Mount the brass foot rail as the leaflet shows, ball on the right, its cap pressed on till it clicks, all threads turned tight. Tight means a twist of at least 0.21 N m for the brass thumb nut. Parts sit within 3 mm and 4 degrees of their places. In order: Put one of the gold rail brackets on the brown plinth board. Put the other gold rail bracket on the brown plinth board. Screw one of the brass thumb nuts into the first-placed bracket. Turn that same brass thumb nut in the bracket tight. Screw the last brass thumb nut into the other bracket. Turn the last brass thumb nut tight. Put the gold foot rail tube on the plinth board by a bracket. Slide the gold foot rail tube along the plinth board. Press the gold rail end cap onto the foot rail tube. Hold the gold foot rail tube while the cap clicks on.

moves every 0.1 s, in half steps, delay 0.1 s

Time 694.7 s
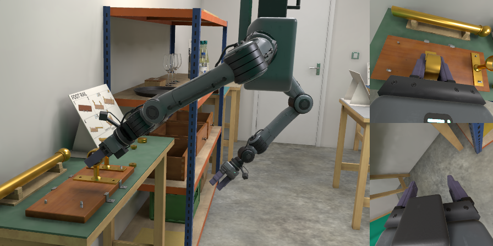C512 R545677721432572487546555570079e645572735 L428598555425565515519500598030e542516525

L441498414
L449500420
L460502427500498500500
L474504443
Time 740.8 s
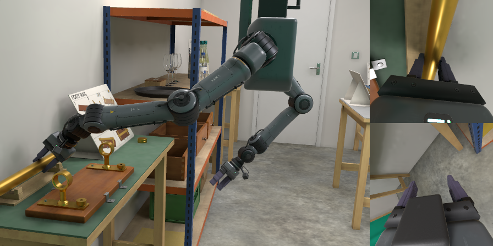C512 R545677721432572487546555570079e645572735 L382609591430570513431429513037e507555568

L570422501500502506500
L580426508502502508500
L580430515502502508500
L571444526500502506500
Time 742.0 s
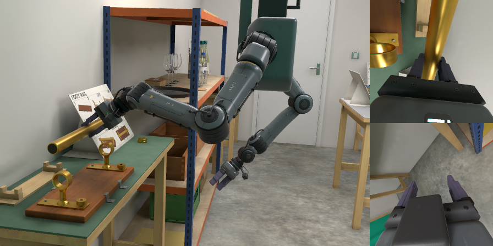C512 R545677721432572487546555570079e645572735 L417587624421560515441420511037e526566559

L544496599500502506500
L545496601502502508500
L545498601502502506500
L542496600502502506500
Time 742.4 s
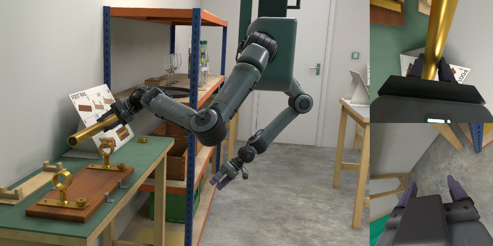C512 R545677721432572487546555570079e645572735 L425587644419557515444418510037e523568564

L542496600502504506500
L541496598500504506500
L542496592500502506500
L535494579
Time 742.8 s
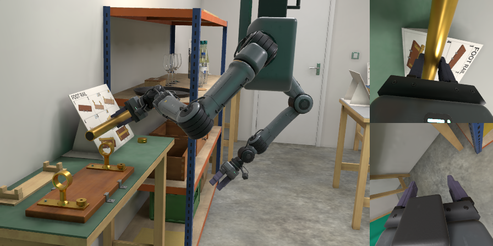C512 R545677721432572487546555570079e645572735 L436587669417553516448415510037e507561576

L529496564499502504500
L521498546499502504500
L513502529501502504500
L512520519
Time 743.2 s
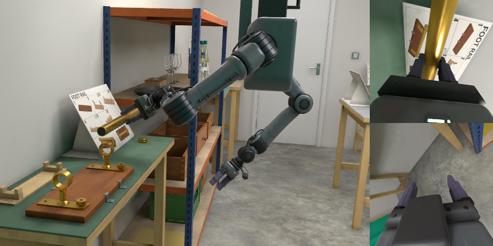C512 R545677721432572487546555570079e645572735 L441587682415551517450414510037e500556585

L515540514499500503500
L516556512
L514558510
L510546505
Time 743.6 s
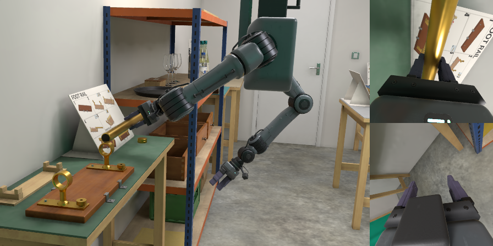C512 R545677721432572487546555570079e645572735 L444595685415550517451413509037e497554588

L507528502
L503510501
L500502500
hold
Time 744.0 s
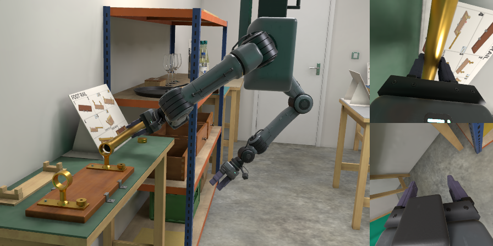C512 R545677721432572487546555570079e645572735 L446603686415550517451413509037e497555591

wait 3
L498496501
hold
L498496501499498503500
hold
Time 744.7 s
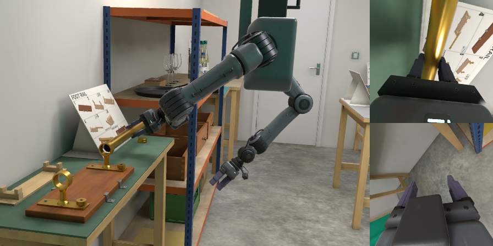C512 R545677721432572487546555570079e645572735 L446603685415550517451413510037e497555591

hold
hold
L498496494
L496494489499498498500
L495496485
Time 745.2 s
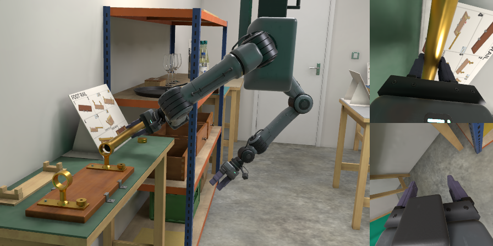C512 R545677721432572487546555570079e645572735 L446603685415550516451413509037e497555591

L496498480
L495496477
L495496477499500503500
L495496485
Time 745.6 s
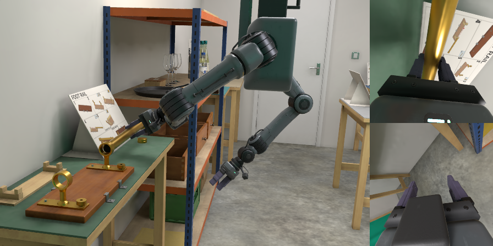C512 R545677721432572487546555570079e645572735 L445603680415551515450414509037e498554586

hold
hold
hold
L494498475
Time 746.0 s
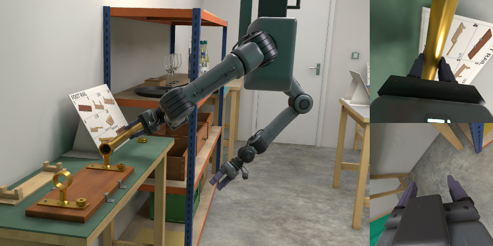C512 R545677721432572487546555570079e645572735 L445603679415550515450414509037e498554586

L488498449
L483498426
L481496414
L479498408
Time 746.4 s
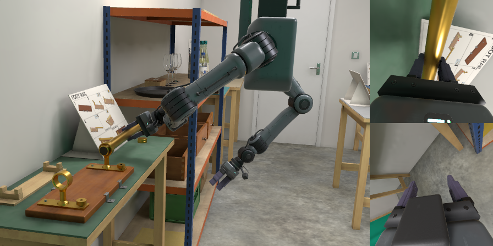C512 R545677721432572487546555570079e645572735 L443603670415550515451414509037e501553577

L479498406
L479498406
L478496404
L478498404
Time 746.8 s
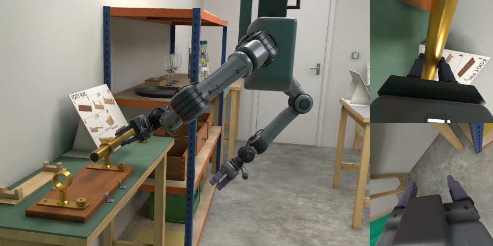C512 R545677721432572487546555570079e645572735 L439603646415550516451414509037e511547555

L479498408
L482498416
L483498428
L488498447e515474474
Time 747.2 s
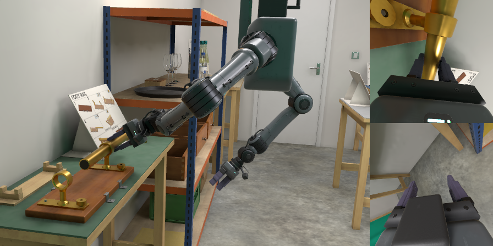C512 R545677721432572487546555570079e645572735 L435603627415550516451414509037e519540543

L491498465
L495498483
hold
hold
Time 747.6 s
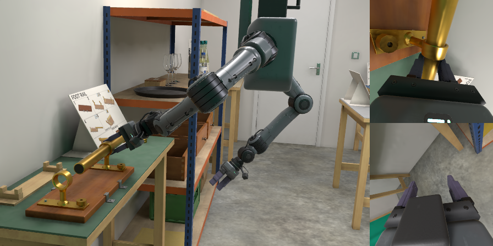C512 R545677721432572487546555570079e645572735 L434603621415550515451414509037e520537541

L498500501500500500515
hold
hold
hold
hold
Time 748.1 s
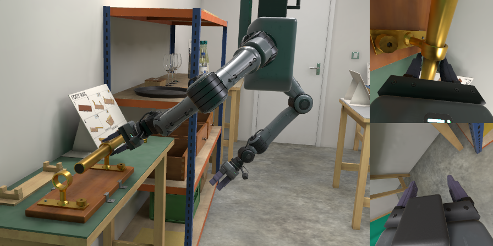C512 R545677721432572487546555570079e645572735 L433603621415550515451413509052e520537541

hold
L504498499
L518490496
L535480491
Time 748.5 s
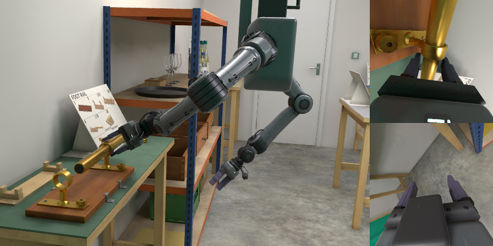C512 R545677721432572487546555570079e645572735 L434603621415550515451413509052e520537541

L544474480500502500500
L542472468
L527480452
L507490437
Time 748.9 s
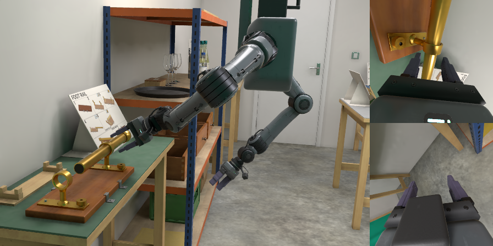C512 R545677721432572487546555570079e645572735 L443597614415550516451414510052e528530534

L490496423
L480502418
L468510432
L459516456
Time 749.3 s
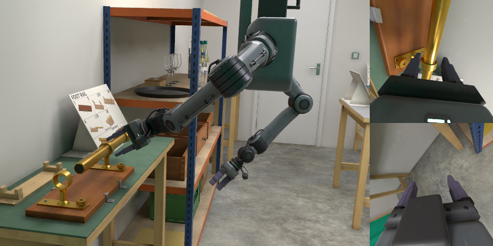C512 R545677721432572487546555570079e645572735 L441597599415550516451413510052e535524529

L453522483
L452526501500500500474
L462522506
L476514503
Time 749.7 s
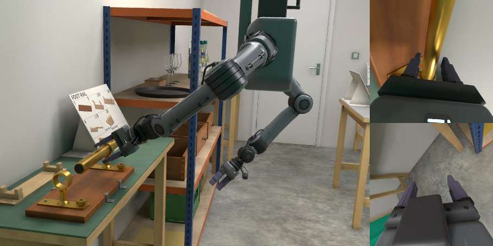C512 R545677721432572487546555570079e645572735 L430602595415550516451413510045e531527532

L490506501
hold
hold
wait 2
L491500465500496500500
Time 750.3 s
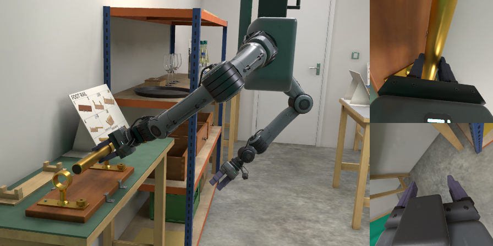C512 R545677721432572487546555570079e645572735 L429603596415550517451413510037e530528532

L486498429500494500500
L481498405498494501500
L481496414
L486496437
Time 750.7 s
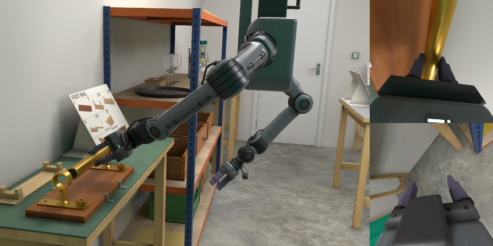C512 R545677721432572487546555570079e645572735 L427603583415550515451414509037e533525530

L489496459
L490498469
L491498465
L491496457
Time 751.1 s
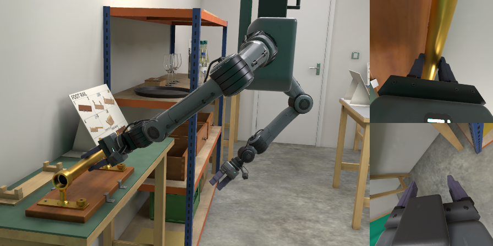C512 R545677721432572487546555570079e645572735 L425603573415550515451414509037e536523528

L487498439
L487500445
L490500463
L495500483
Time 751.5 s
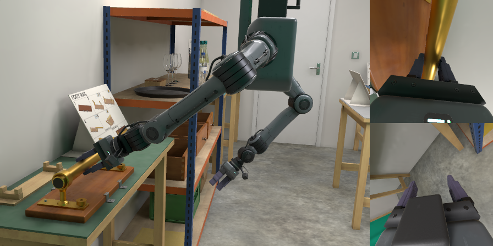C512 R545677720432572487546555570079e645572735 L423603562415550515451414509037e537521528

hold
hold
L497500499500498500515
hold
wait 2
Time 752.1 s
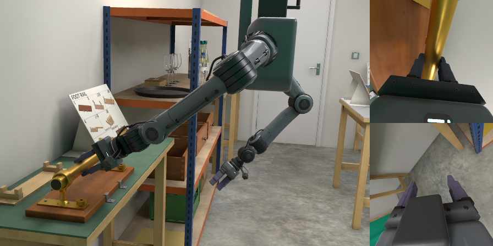C512 R545677721432572487546555570079e645572735 L423603560415550515451414509037e537521527

hold
hold
hold
hold
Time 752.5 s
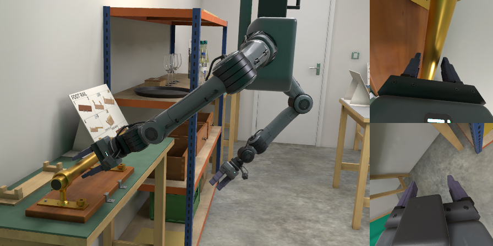C512 R545677721432572487546555570079e645572735 L422603560415550514451413509052e537521528

hold
hold
hold
L502500499
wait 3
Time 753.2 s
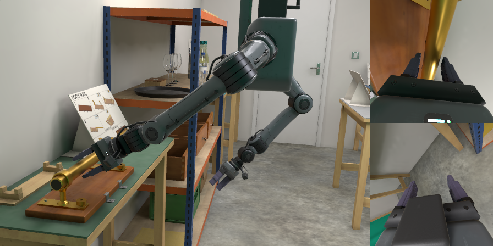C512 R545677721432572487546555570079e645572735 L423603560415550514451413509052e537521527

L520490496
L540478494
L556472503498500501500
L559472521497504503503
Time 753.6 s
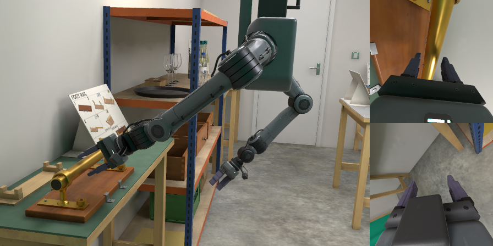C512 R545677721432572487546555570079e645572735 L430599560415550514451413509052e543516525

L551482549490512507500
L539494576480518510500
L530502593476520512500
L526506603477520514505
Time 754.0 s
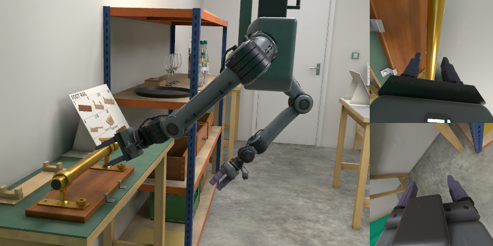C512 R545677721432572487546555570079e645572735 L439597572413547517457413523053e545514524

L525508605477522514500e467536515
L523510606476522512500
L517506608477522514500
L519510607476520512500
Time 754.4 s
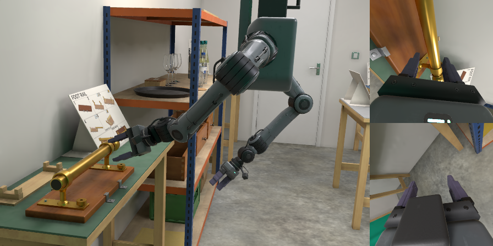C512 R545677721432572487546555570079e645572735 L443598596412543523471416545057e539521527

L519510607478520511500
L515510608479520513503
L515510608477520514500
L515510608476520512504e455554550
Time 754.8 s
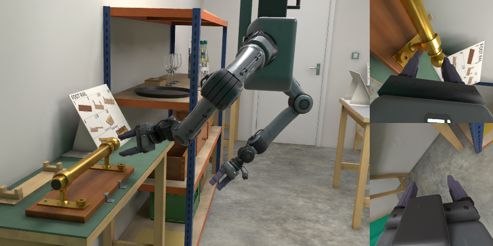C512 R545677721432572487546555570079e645572735 L447601620413539529486423562057e530534534

L513510607476520512500e455552556
L511510608477522514500e459552561
L515512608476522512500e460550565
L515510608478520511503e461544569
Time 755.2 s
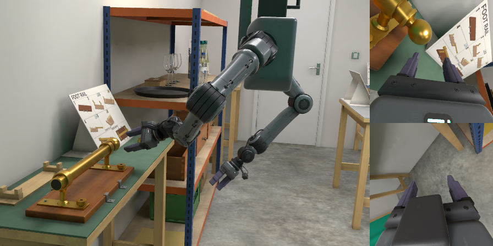C512 R545677721432572487546555570079e645572735 L450603647415537537506437578061e518548550

L515510606478520511500e464540572
L513510607477520514500e465536574
L513512607477522514500e466532578
L515510608476522512500e468526579
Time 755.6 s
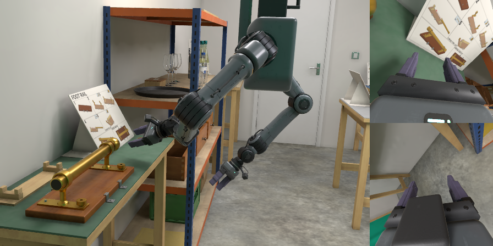C512 R545677721432572487546555570079e645572735 L452605668417537543522451584064e511555562

L515510608476520512500e471520581
L513510607478520511503e474516584
L513510607478520511500e476510583
L513510607476520512504
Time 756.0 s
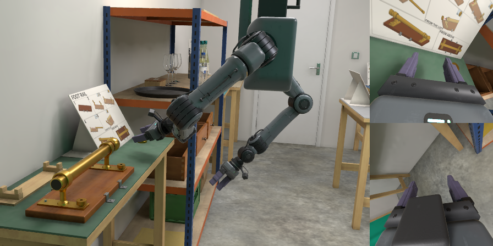C512 R545677721432572487546555570079e645572735 L455608695422538550541471587067e503560585

L515510606476520512500
L515510606478522511500
L512510599478520511500
L511508589480518510500
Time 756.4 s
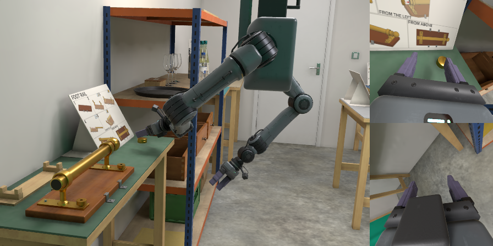C512 R545677721432572487546555570079e645572735 L457610715426540554554488583068e501561599

L509506568485514507500
L506504546489510504500
L505504522
L502502506
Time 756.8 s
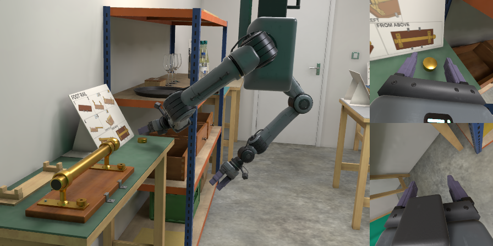C512 R545677721432572487546555570079e645572735 L459611729429542556562500578068e500560612

hold
hold
L492514507
L485530513
L482540516
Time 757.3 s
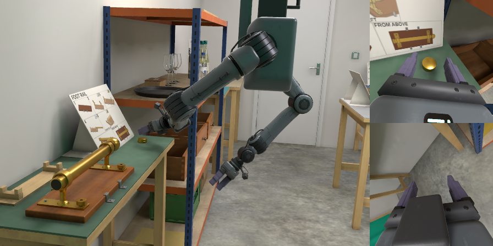C512 R545677721432572487546555570079e645572735 L458613730429542556562500578068e501561614

L480542517500500500467
L483534512
L490522507
L497512503
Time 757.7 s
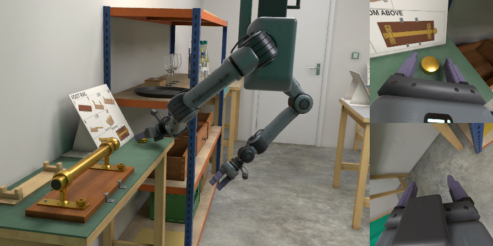C512 R545677721432572487546555570079e645572735 L453622733429542556562500578068e504563621

hold
L500500500
hold
hold
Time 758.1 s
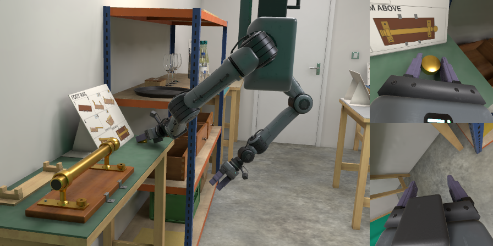C512 R545677721432572487546555570079e645572735 L453622733429542556562500578046e504564621

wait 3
L498498501
hold
hold
L500500500
hold
R500498500502498499500 L499498498
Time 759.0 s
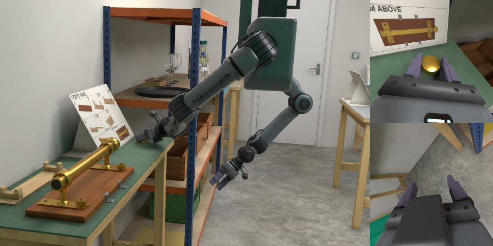C512 R545677721432572487546555570079e645572735 L453622733429542556562500578046e504564621

R499488498509490501500 L505482494505496496500
R497478497516480503500 L508462485510492491500
R497474499520474504500 L509452462513490488500
R497472499523472505500 L509450434516488484500
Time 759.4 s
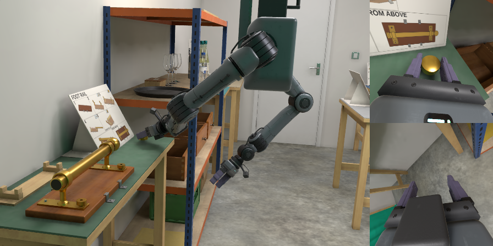C512 R545673721432572486535548581079e646570739 L455615729429543555558491581046e502563614

R498472494521472506500 L505460410516488484500
R499472496521470506500 L505474396514488485500
R499474498523470505500 L502484392514488485500
R500474500523472505500 L500488395514488485500
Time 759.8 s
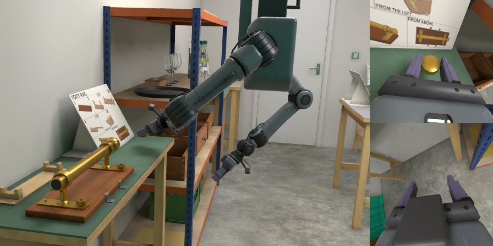C512 R545668720433572483516536592079e647568744 L456609711429545554549477584046e502562597

R497476499523472507500 L501490391514488485500
R499476498521472508500 L501490391517488486500
R499476498521472508500 L501492391516488484500
R500478500523472507500 L500490393516488484500
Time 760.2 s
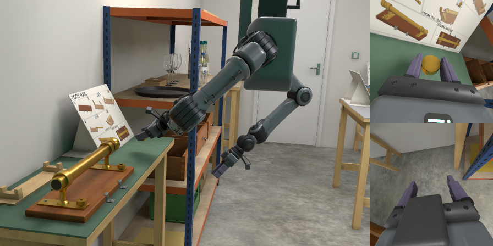C512 R544661720432571481491518598079e648564752 L457606684429547553537460584046e509558569

R497480499523472507500 L500490393514488485500
R499480498521472508500 L497490392514488485500
R498480501521470508500 L497492392516488484500e539444416
R500482500521470508500 L495492392516488484500e539438423
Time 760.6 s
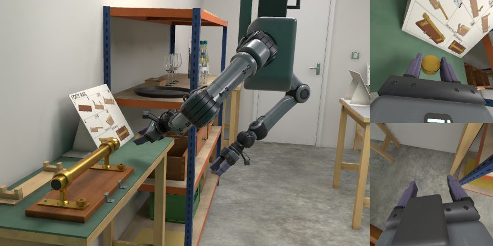C512 R544657720433571478468500595079e647562759 L457604660430549552523447581046e518548549

R497480499521472508500 L493494393514488485500e545438429
R497482497521472508500 L491496392514488485500e547438437
R497482497522472510500 L491500392514490485500
R497484499522472510500 L489500392514488485500
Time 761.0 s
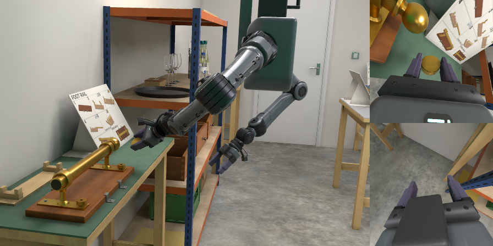C512 R544653719433570475451484586079e646560764 L456603639431551552511437577046e526538538

R497484497519472509500 L487498393516488484500
R497484497519472509500 L487500393516488484500
R497486497522472510500 L487500393514488485500
R497486497522472510500 L488500390514488485500
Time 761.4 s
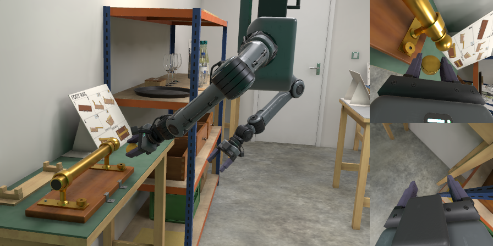C512 R543649719434570472434465567079e643558771 L454603612432553551495427568046e539522527

R496486495520472510500 L488500390514488485500
R494488495520472510500 L487500393514488485500
R494488495523472512500 L485500394514488485500
R494488494523472512500 L487500393516488484500
